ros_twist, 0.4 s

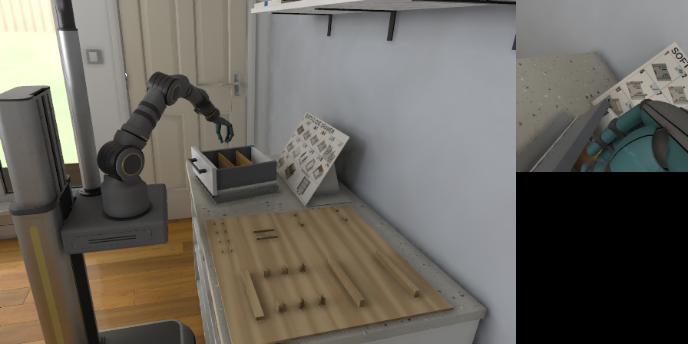R 429 438 167, 0 -1 -100, 98 21 0, 6, tips 13 30 105, 17 48 106, 3 49 105. Base. Camera 201 -1059 627, 23 90 -37, 97 -24 2

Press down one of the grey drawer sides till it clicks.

twist: {linear: {x: 0.003, y: 0.003, z: 0.000}, angular: {x: 0.00, y: 0.00, z: 0.00}}
gripper: {position: 0.003}
thumb: {thumb_x: 0.000, thumb_y: 0.000, thumb_z: 0.000}
index: {index_x: 0.000, index_y: 0.002, index_z: 0.000}
middle: {middle_x: 0.000, middle_y: -0.001, middle_z: 0.000}
cmd_vel: {linear: {x: 0.000, y: 0.000}, angular: {z: 0.000}}
